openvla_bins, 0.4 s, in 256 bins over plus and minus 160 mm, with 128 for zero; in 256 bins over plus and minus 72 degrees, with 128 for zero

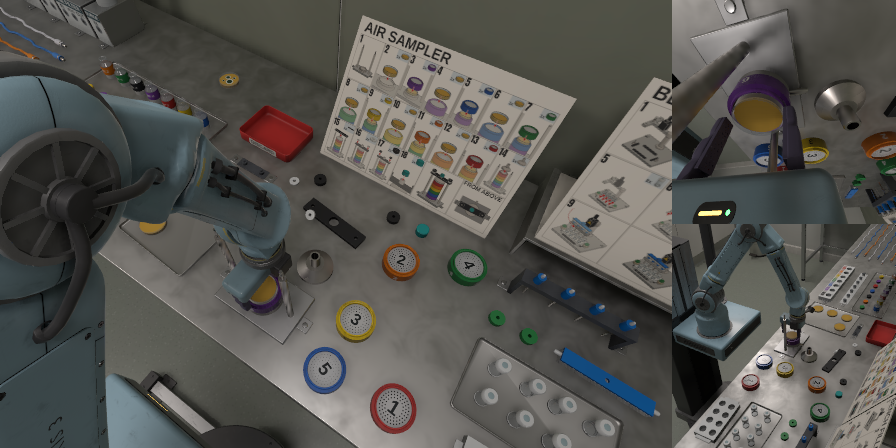R -116 87 642, -3 52 86, 55 -71 45, 62. Base. Camera 664, 4 -52 -86

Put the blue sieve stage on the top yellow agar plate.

130 109 98 128 128 128 221 128 128 128
